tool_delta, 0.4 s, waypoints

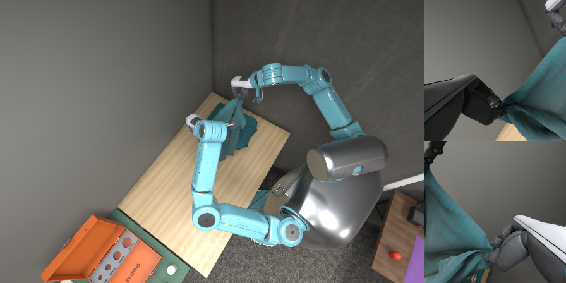R 96 757 570, -5 100 3, -83 -6 56, 0, tips 15 28 124, 20 43 123, 4 43 124. L -71 737 384, -4 100 4, 64 5 -76, 0, tips 16 -34 124, 22 -49 125, 4 -46 125. Base. Camera 1385, -2 91 42, 100 2 0

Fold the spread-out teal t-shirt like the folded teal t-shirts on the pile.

R457507491483500501499t505541481i497478486m501490493 L542493491517500498500t505459478i495529482m502513492 B500500500
